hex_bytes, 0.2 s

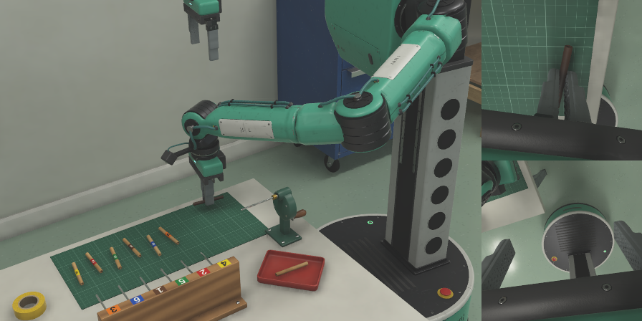R -111 581 1516, 0 100 0, -40 0 91, 110. L -116 899 1356, 0 100 0, -38 0 93, 7. Camera 926, -2 51 86, 100 4 0

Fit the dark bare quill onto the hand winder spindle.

80080080080080080000081D7746BB8007F67B9FFF
